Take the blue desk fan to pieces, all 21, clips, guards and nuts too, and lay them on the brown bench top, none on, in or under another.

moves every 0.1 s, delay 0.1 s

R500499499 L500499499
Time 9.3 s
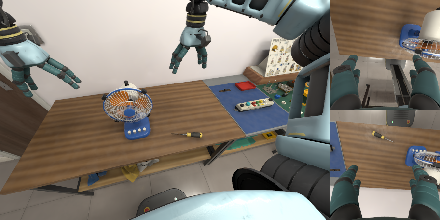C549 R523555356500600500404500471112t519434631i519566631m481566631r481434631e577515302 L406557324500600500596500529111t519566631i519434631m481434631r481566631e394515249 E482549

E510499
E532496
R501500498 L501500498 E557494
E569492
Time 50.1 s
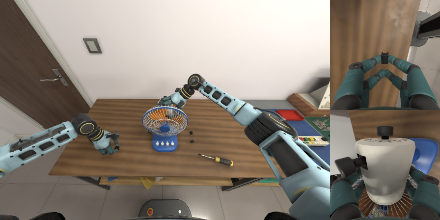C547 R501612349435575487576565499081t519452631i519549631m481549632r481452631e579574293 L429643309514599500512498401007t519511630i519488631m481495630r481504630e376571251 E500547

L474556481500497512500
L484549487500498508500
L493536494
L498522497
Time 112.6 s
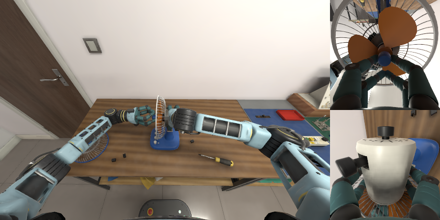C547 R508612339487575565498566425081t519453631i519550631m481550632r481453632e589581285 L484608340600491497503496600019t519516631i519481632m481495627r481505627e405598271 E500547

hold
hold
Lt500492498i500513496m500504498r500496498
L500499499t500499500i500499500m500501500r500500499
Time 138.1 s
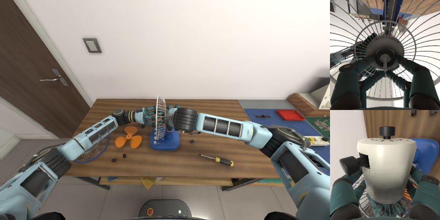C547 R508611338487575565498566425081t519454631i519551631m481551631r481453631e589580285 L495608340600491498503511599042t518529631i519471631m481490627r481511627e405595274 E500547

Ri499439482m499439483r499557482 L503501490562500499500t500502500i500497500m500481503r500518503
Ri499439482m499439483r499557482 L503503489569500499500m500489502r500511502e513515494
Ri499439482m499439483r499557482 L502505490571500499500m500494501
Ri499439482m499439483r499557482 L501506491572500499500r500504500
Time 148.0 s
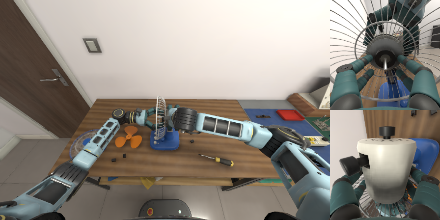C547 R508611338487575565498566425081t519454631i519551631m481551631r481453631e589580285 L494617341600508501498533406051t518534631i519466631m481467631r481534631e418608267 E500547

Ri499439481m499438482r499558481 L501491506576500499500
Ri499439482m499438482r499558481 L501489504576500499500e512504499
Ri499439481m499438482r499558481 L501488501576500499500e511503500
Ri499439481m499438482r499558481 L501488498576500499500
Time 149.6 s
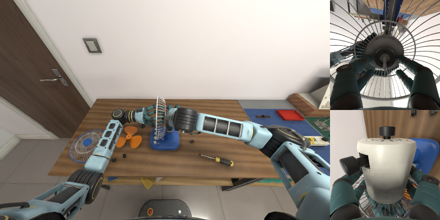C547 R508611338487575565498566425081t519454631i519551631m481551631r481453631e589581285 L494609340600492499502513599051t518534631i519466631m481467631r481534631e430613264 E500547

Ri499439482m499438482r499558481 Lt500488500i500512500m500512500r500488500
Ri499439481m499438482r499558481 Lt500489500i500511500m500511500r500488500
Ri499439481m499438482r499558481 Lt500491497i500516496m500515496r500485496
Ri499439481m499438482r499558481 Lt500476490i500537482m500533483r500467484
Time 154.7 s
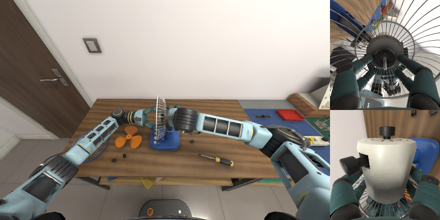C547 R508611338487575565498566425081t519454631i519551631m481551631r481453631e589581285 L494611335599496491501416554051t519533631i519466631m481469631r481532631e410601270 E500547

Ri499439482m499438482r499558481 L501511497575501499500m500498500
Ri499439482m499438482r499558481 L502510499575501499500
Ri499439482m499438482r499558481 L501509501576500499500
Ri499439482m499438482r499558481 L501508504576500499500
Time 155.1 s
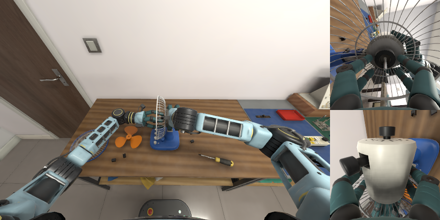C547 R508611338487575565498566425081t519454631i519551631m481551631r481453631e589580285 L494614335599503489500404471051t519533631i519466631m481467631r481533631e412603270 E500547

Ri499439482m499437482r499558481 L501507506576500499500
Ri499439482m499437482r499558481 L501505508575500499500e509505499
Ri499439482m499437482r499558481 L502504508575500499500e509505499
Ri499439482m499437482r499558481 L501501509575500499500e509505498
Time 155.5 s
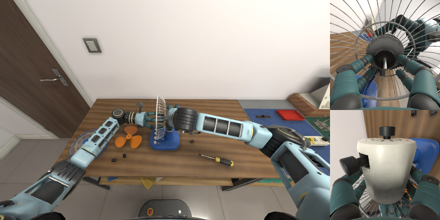C547 R508611338487575565498566425081t519454631i519551631m481551631r481453631e589581285 L494617338599508494498460408051t519533631i519466631m481466631r481533631e415606268 E500547

Ri499439482m499437482r499558481 L501499509575500499500e511506498
Ri499439482m499437482r499558481 L501496509575500499500e511506498
Ri499439482m499437482r499558481 L501494508576500499500
Ri499439482m499437482r499558481 L502492507576500499500
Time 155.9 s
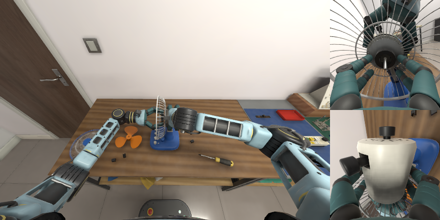C547 R508611338487575565498566425081t519454631i519551631m481551631r481453631e589581285 L494617341600508502498544410051t519533631i519466631m481466631r481533631e418608267 E500547

Ri499439482m499437482r499558481 L501491506576500499500
Ri499439482m499437482r499558481 L501489503575500499500
Ri499439482m499437482r499558481 L501488501575500499500
Ri499439482m499437482r499558481 L501488499575500499500e511503499
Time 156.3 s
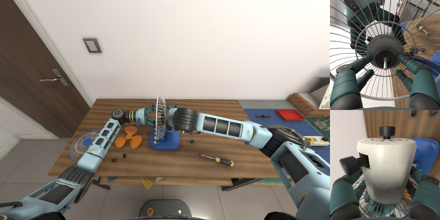C547 R508611338487575565498566425081t519454631i519551631m481551631r481453631e589581285 L494615343600503506499594466051t519533631i519466631m481466631r481533631e422610265 E500547

Ri499439482m499437482r499558481 L501488497576500499500e510502500
Ri499439482m499437482r499558481 L501489494576500499500
Ri499439482m499437482r499558481 L501490492576500499500
Ri499439482m499437482r499558481 L501492490575500499500
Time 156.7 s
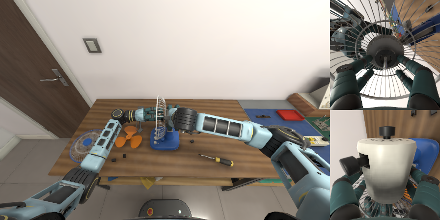C547 R508611338487575565498566425081t519454631i519551631m481551631r481453631e589581285 L494610343600495504501581559051t519533631i519466631m481466631r481533631e426612265 E500547

Ri499439482m499437482r499558481 L501494489573500499500
Ri499439482m499437482r499559481 L501496491554500499500
Ri499439482m499437482r499559481
Ri499439482m499437482r499559481
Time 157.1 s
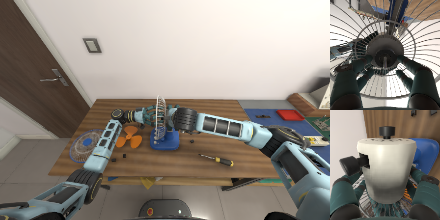C547 R508611338487575565498566425081t519454631i519551631m481551631r481453632e589581285 L494609340600492499502519598051t519533631i519466631m481466631r481533631e429613264 E500547

Ri499439482m499437482r499559481 L501499498503500500500
Ri499439482m499437482r499559481
Ri499439482m499437482r499559481
Ri499439482m499437482r499559481
Ri499439482m499437482r499559481 Lt500489500i500511500m500511500r500490500
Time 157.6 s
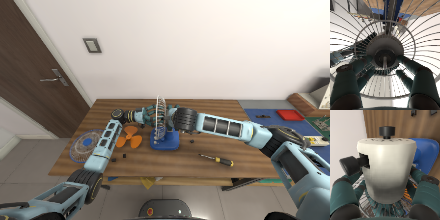C547 R508611338487575565498566425081t519454631i519551631m481551631r481453632e589581285 L494609340600492499502514599051t519533631i519466631m481466631r481533631e430613264 E500547

Ri499439482m499437482r499559481 Lt500488500i500512500m500512500r500488500
Ri499439482m499437482r499559481 Lt500489500i500512500m500511500
Ri499439482m499437482r499559481 Lt500491497i500515496m500514496r500486496
Ri499439482m499437482r499559481 Lt499476490i500537483m500533484r500468485
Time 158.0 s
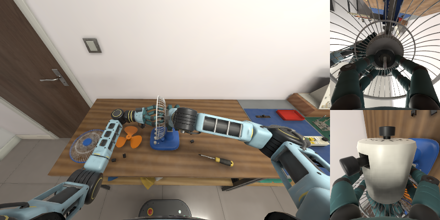C547 R508611338487575565498566425081t519454631i519551631m481551631r481453632e589581285 L494609340600492499502514599036t519525632i519473632m481477631r481522631e430613264 E500547

Ri499439482m499437482r499559481 Lt499466481i500550466m500543469r500457470
Ri499439482m499437482r499559481 L501500500489500500500t500469484i500547471m500530479r500470479
Ri499439482m499437482r499559481 L501501503466500501500t500469486i500546473m500522486r500478486
Ri499439482m499437482r499559481 L501503506445500501500t500471488i500544476m500519489r500480489e492497503
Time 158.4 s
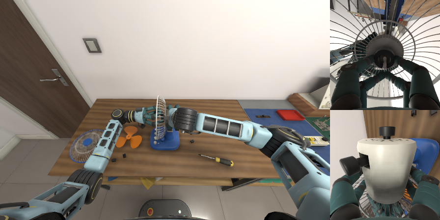C547 R508611338487575565498566425081t519454631i519551631m481551631r481453632e589581285 L494609340600492499502520598033t518523630i519474631m481495624r481505624e430613264 E500547

Ri499439482m499437482r499559481 L500504507431500501500t500473489i500543477m500518490r500482490e489496503
Ri499439482m499437482r499559481 L500506506426500501500t500473490i500541479m500517490r500483490e488496503
Ri499439482m499437482r499559481 L500508505425500501500t500475491i500540481m500516491r500484491e489496503
Ri499439482m499437482r499559481 L501509502425500501500t500476491i500538482m500514492r500486492e489495503
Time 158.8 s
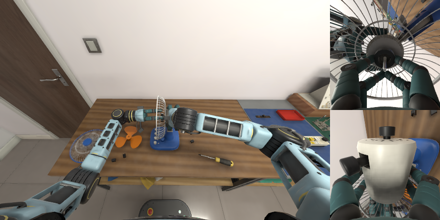C547 R508611338487575565498566425081t519454631i519551631m481551631r481453632e589580285 L494610343600494504502576565033t518524630i519474631m481495625r481505625e427612265 E500547

Ri499439482m499437482r499559481 L501510500425500502500t500477492i500536484m500513493r500488493
Ri499439482m499437482r499559481 L500510498425500502500t500478493i499535485m500511494r500489494
Ri499439482m499437482r499559481 L500509495424500502500i499534486m500510495r500490495
Ri499439482m499437482r499559481 L500509493424499501500t501479493i499533486r500491495
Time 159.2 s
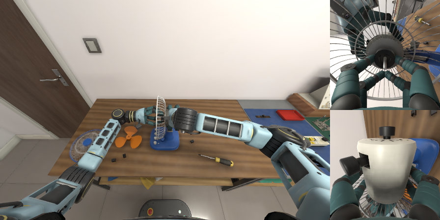C547 R508611338487575565498566425081t519454631i519551631m481551631r481453632e589581285 L494614344600502506499599484034t518524630i519474631m481494625r481505625e423610265 E500547

Ri499439482m499437482r499559481 L500507491424499501500i499532487m500509496r500492496
Ri499439482m499437482r499559481 L500505490425500501500t500480494i499530488m500507496r500493496e488493506
Ri499439482m499437482r499559481 L500503489425500501500t500481494i499529489m500507497r500494497e488491507
Ri499439482m499437482r499559481 L500501488425500501500i499529489m500506497e488491507
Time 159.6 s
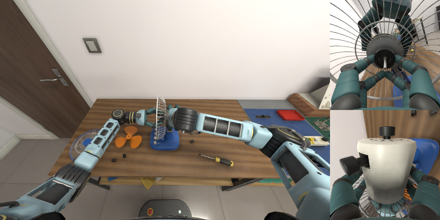C547 R508611338487575565498566425081t519454631i519551631m481551631r481453632e589580285 L494617341600508501498542409034t519524631i519474631m481494626r481506626e419609266 E500547

Ri499439482m499437482r499559481 L500499487424500502500t500482494i499528489r500494497
Ri499439482m499437482r499559481 L500496488424500502500t500482495i499528490r500495498
Ri499439482m499437482r499559481 L500494488424500501500i499528490m500505498
Ri499439482m499437482r499559481 L500492490425500501500i499528490
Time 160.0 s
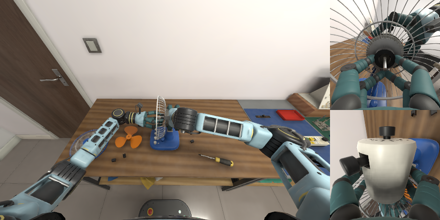C547 R508611338487575565498566425081t519454631i519551631m481551631r481453632e589581285 L494617337599508494498457410034t519524631i519474631m481494626r481506626e415606268 E500547

Ri499439482m499437482r499559481 L500491492425500501500t500483495i499527490
Ri499439482m499437482r499559481 L500490494425500502500i499526491m500504498r500496498e493492507
Ri499439482m499437482r499559481 L501489496425500502500t500485496i499525492m500503499r500497499e492491506
Ri499439482m499437482r499559481 L501488498425500502500i499524492m500502499r500498499e492491506
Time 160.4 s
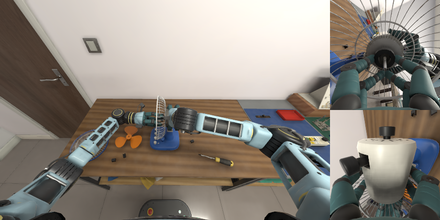C547 R508611338487575565498566425081t519454631i519551631m481551631r481453632e589581285 L494615335599503489499407464034t519524631i519474631m481494626r481506626e413604269 E500547

Ri499439482m499437482r499559481 L501488500424500501500i499524492e494492505
Ri499439482m499437482r499559481 L500489503424500501500t500486496i499523492m500501499r500499499e494492505
Ri499439482m499437482r499559481 L501490505424500501500i498522492e494492505
Ri499439482m499437482r499559481 L501492506425500501500i498522493e493492505
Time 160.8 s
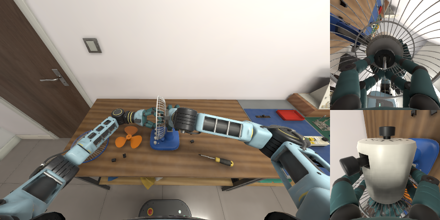C547 R508611338487575565498566425081t519454631i519551631m481551631r481453632e589581285 L494610336599495490501418557034t519524631i519474631m481493626r481507626e410602271 E500547

Ri499439482m499437482r499559481 L501494508425500502500t500485496i498524492m500502499r500498499
Ri499439482m499437482r499559481 L500496507436500501500i498525491m500503498r500496498
Ri499439482m499437482r499559481 L498498504459500501500t500484495i498526491m500504498
Ri499439482m499437482r499559481 L497499501i498526491
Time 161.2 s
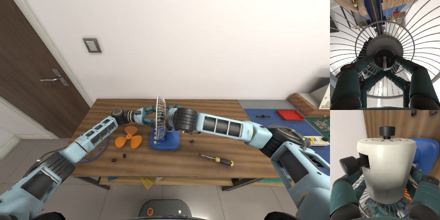C547 R508611338487575565498566425081t519454631i519551631m481551631r481453632e589580285 L493608339600491496502485599034t519524631i519474631m481493626r481507626e408599272 E500547

Ri499439482m499437482r499559481 L495499499494500500500i498526491
Ri499439482m499437482r499559481 L496499499i498526491
Ri499439482m499437482r499559481 Li498526490
Ri499439482m499437482r499559481 Li498526490
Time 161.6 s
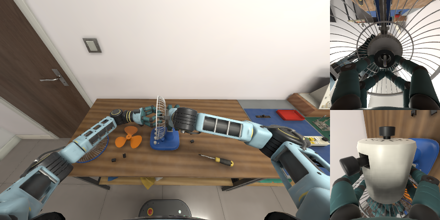C547 R508611338487575565498566425081t519454631i519551631m481551631r481453632e589580285 L492608339600491497502495600034t519524631i519474631m481494626r481507626e406598272 E500547

Ri499439482m499437482r499559481 Li498526490r500496498
Ri499439482m499437482r499559481 L501499498t500483495i498527490m500504498
Ri499439482m499437482r499559481 Li498527490
Ri499439482m499437482r499559481 Li498527490
Ri499439482m499437482r499559481 Li498527490
Ri499439482m499437482r499559481 L496499498i498527490
Ri499439482m499437482r499559481 L484499499i498527490
Ri499439482m499437482r499559481 L474499498501500501500i498527490
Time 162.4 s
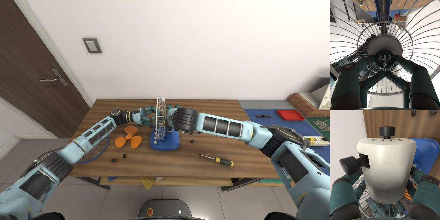C547 R508611338487575565498566425081t519454631i519551631m481551631r481453632e589580285 L491608339600491497502495600034t519524631i519474631m481494626r481506626e406598272 E500547

Ri499440482m499437482r499559481 L468501497503500502500i498526490
Ri499440482m499437482r499559481 L470505493512500507500i497526490
Ri499440482m499437482r499559481 L477513486527501515500i497526490
Ri499440482m499437482r499559481 L484520479540503523500i497527490
